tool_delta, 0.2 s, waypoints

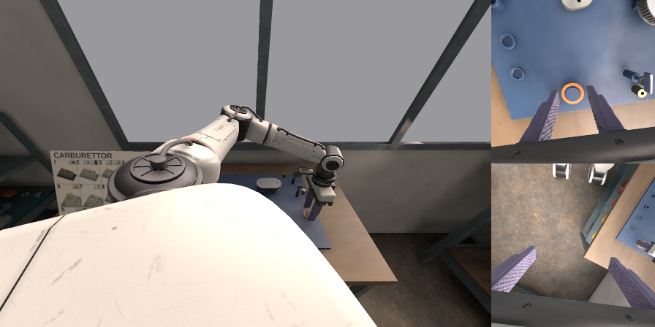R 347 160 46, 0 100 0, -34 0 94, 128. L 251 548 396, 0 100 0, 0 0 100, 50. Base. Head 70 38. Camera 583, 0 61 79, 100 0 0

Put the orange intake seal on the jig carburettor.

R500500500 L500500505500500500500 B500500500 E500500
